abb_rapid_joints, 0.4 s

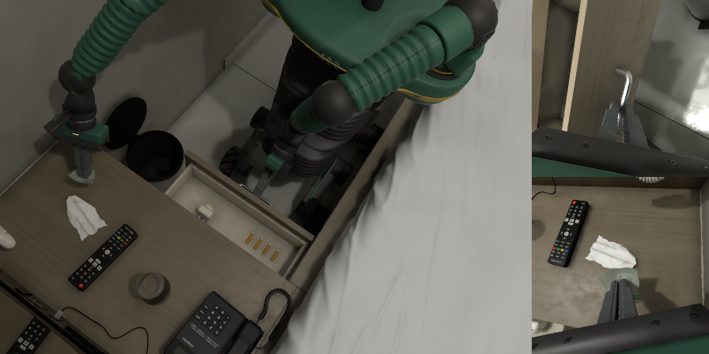R joints 18 78 -7 58 51 31 99, 689 -358 213, 44 17 -88, 36 -93 0, 2. L joints -23 104 20 95 28 -72 79, 414 -2 40, 72 1 -69, -69 -1 -72, 10. Torso joints 482. Base. Camera 832 142 1192, -38 -12 -92, -56 82 13
T_ROB_R: MoveAbsJ [18.1,78.3,-6.8,57.8,51.0,31.2,99.0], vmax, fine, tool0;
T_ROB_R: g_MoveTo 1.6;
T_ROB_L: MoveAbsJ [-23.1,104.0,20.3,95.3,28.2,-72.4,78.9], vmax, fine, tool0;
T_ROB_L: g_MoveTo 9.8;
Set_torso [482.4];
Set_base [0.0,0.0,0.0];

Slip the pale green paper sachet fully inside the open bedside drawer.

T_ROB_R: MoveAbsJ [18.3,76.4,-6.8,60.0,50.9,31.5,98.6], vmax, fine, tool0;
T_ROB_R: g_MoveTo 1.9;
T_ROB_L: MoveAbsJ [-23.1,103.9,20.3,95.3,28.2,-72.3,78.8], vmax, fine, tool0;
T_ROB_L: g_MoveTo 0.0;
Set_base [-0.1,0.0,0.0];
